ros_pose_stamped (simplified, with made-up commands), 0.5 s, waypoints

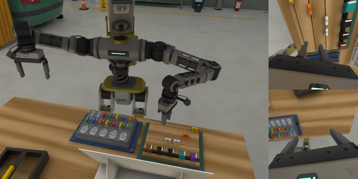R 400 -330 315, 0 0 -100, 0 -100 0, 110. L 376 279 100, 0 0 -100, 88 -48 0, 37. Base. Camera 1177 208 790, -83 -9 -55, -12 99 1
right_pose: {position: {x: 0.3998, y: -0.3298, z: 0.3149}, orientation: {x: -1.000, y: 0.000, z: 0.000, w: 0.001}}
right_gripper: {position: 0.1100}
left_pose: {position: {x: 0.3761, y: 0.2789, z: 0.1004}, orientation: {x: 0.859, y: 0.511, z: -0.001, w: 0.002}}
left_gripper: {position: 0.0369}
base: {forward: 0.0000, left: 0.0000, turn_left: 0.000}

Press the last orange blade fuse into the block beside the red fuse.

right_pose: {position: {x: 0.3998, y: -0.3297, z: 0.3150}, orientation: {x: -1.000, y: 0.000, z: 0.000, w: 0.001}}
left_pose: {position: {x: 0.3918, y: 0.3755, z: 0.0841}, orientation: {x: 0.756, y: 0.655, z: 0.001, w: 0.003}}
